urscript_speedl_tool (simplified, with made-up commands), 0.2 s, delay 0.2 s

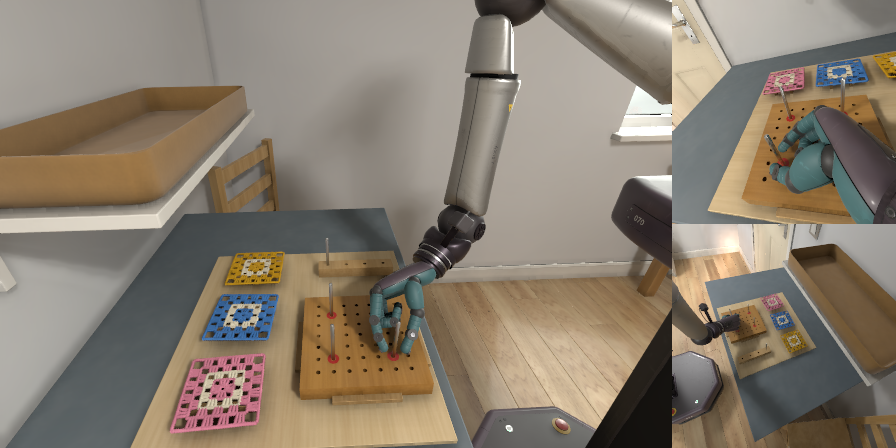R 83 409 360, -9 63 -77, -99 0 11, 7, tips 16 31 124, 15 63 126, 7 43 70, -10 40 63, -21 40 56. Base. Camera 1263, -1 49 87, 100 1 0

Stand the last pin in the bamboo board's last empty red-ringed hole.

speedl(in_tool([0.086, 0.002, -0.148, 0.00, 0.00, 0.00]), a=5)
rq_move(238)
set_thumb([0.000, 0.000, 0.000])
set_index([0.000, 0.000, 0.000])
set_middle([-0.005, 0.001, 0.007])
set_ring([0.000, 0.000, 0.006])
set_little([0.000, 0.000, 0.000])
set_base([0.000, 0.000, 0.00])
